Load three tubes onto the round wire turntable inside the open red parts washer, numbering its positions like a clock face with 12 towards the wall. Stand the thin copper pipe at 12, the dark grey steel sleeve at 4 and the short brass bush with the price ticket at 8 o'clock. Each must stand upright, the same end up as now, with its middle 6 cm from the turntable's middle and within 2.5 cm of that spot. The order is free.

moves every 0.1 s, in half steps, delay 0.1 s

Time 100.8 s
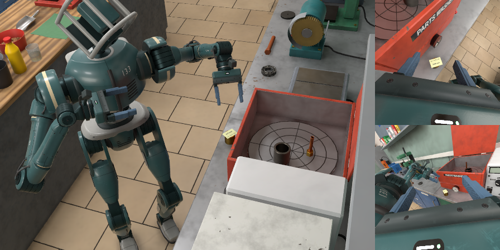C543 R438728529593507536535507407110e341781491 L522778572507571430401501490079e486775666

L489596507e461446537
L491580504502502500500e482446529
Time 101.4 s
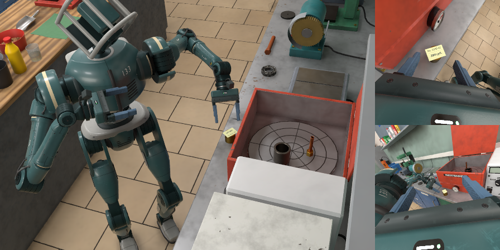C543 R438728529593507536535507407110e341781491 L519801573505572431400500493079e478762675

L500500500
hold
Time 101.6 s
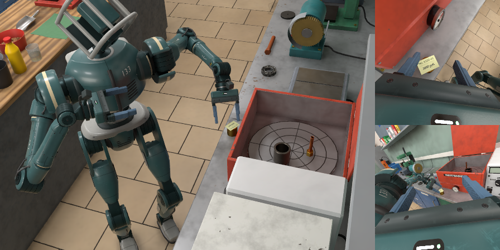C543 R438728529593507536535507407110e341781491 L519801573505572431400500493079e479761675

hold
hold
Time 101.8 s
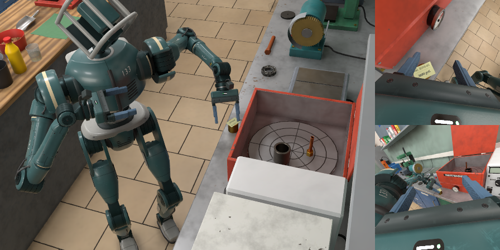C543 R438728529593507536535507407110e341781491 L519801573505572431400500493079e479761675

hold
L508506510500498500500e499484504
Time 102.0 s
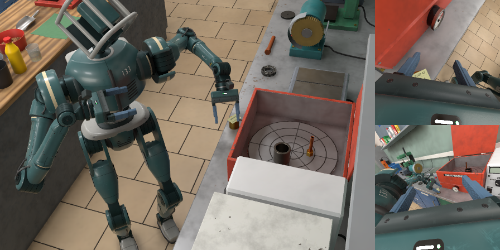C543 R438728529593507536535507407110e341781491 L519801573505572431400500493079e479761675

L517512521500494500500e496468509
L522526524500490502500e498464511
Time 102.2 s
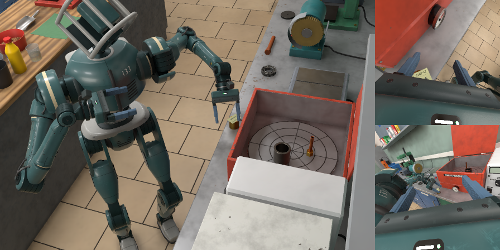C543 R438728529593507536535507407110e341781491 L520802575506572431400500492079e478760676

L519536520500488502500e504468507
L515544511500490500500e515470503
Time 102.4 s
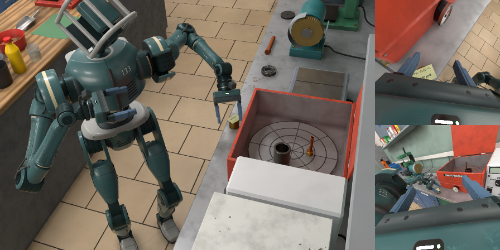C543 R438728529593507536535507407110e341781492 L523805577508572432401500488079e478756677

L509544502500494500500e526472498
L505540497e534474495
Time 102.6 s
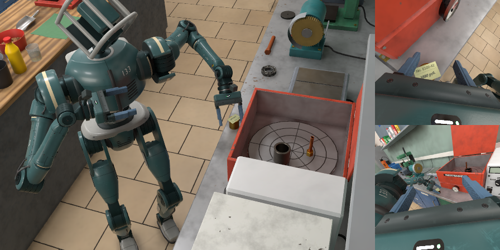C543 R438728529593507536535507407110e341781491 L524809578510572432401500485079e480753677

L503532495e535478490
L500530498e529482492
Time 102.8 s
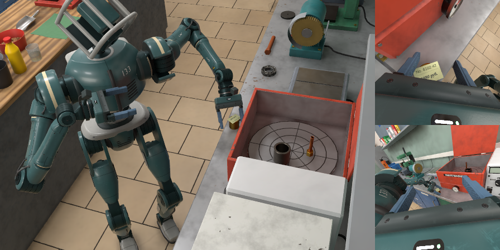C543 R438728529593507536535507407110e341781491 L525813577511572432401500484079e483750677

L498524498502498502460e523486493
L496518499502498502460e515492495
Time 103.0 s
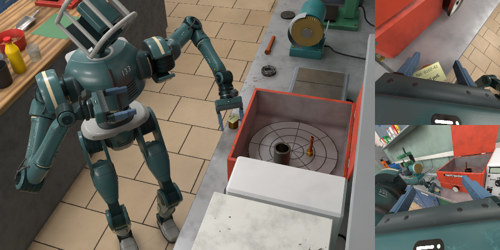C543 R438728529593507536535507407110e341781491 L525815577511572432401501484079e486748676

L498508498500500502460
L498502500498500502461
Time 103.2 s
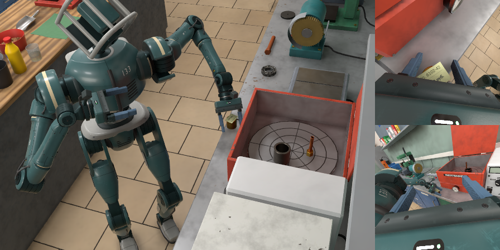C543 R438728529593507536535507407110e341781491 L525816577512573432401501484064e488747675

L498500500
hold
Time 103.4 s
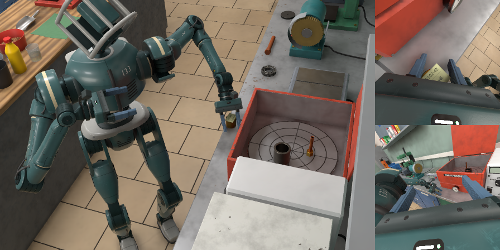C543 R438728529593507536535507407110e341781491 L524816577511573432401500484051e488746675

hold
hold
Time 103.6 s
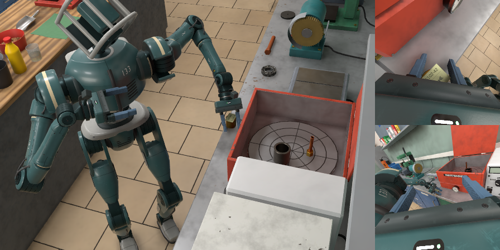C543 R438728529593507536535507407110e341781491 L524816577511573432401500484050e488746675

L500500500500500500532
hold
hold
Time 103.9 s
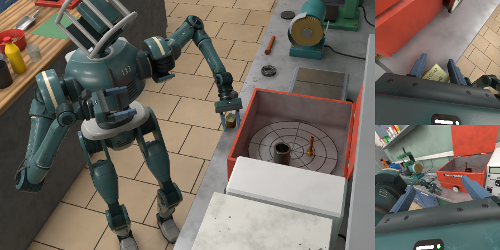C543 R438728529593507536535507407110e341781491 L524816577511573432401500484050e488746675

L500500500
hold
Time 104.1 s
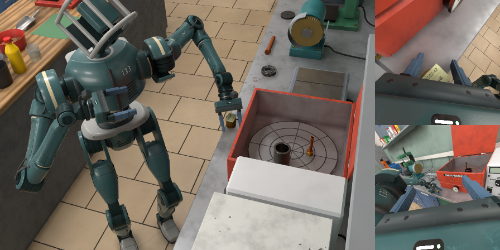C543 R438728529593507536535507407110e341781491 L524816577511573432401500484068e488746675

hold
hold
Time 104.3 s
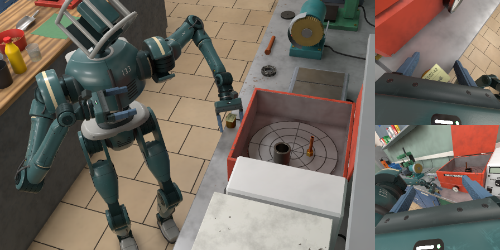C543 R438728529593507536535507407110e341781491 L524816577511573432401500484082e488746675

hold
L500500502500504500500
L499498504500512500500e514478497
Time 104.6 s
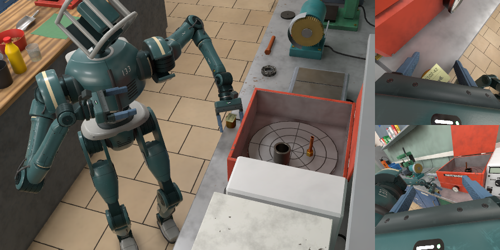C543 R438728529593507536535507407110e341781491 L524816577511573432401500484082e488746675

L496498511500522500500
L495498515498530500500
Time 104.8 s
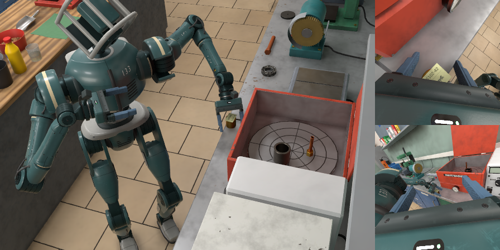C543 R438728529593507536535507407110e341781492 L524816577509573432401500487082e489745675

L496496517496534501500e494516501
L494496520496538501500e505508497
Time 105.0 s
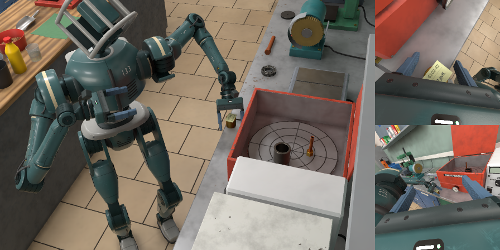C543 R438728529593507536535507407110e341781492 L524816579502573431400500498082e488745675

L494496520498536500500e507506496
L494496518498534498500e509510494
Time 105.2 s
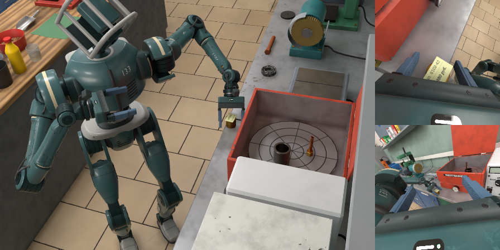C543 R438728529593507536535507407110e341781491 L523816581492572431401499511082e489746675

L495496515498530498500
L497498513498526500500
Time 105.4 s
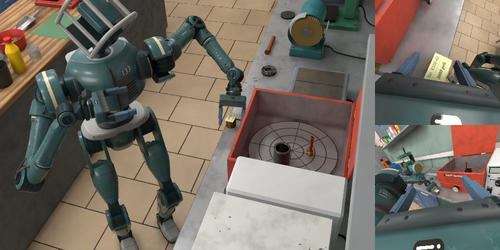C543 R438728529593507536535507407110e341781491 L523815583484571432403500523082e489747674

L498498511500518500500
L498500509500512500500
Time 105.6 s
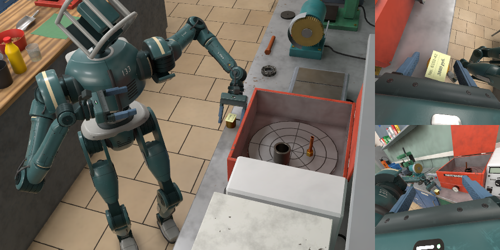C543 R438728529593507536535507407110e341781491 L522815585477571433405500533082e490748674

L499500504500508500500
hold
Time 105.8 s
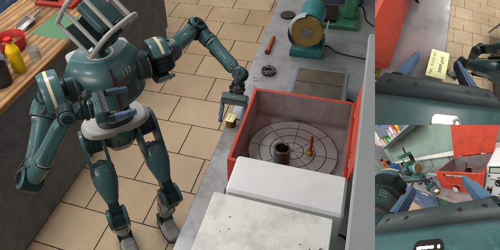C543 R438728529593507536535507407110e341781491 L522815586474571434407500537082e491748674

L500500500
hold
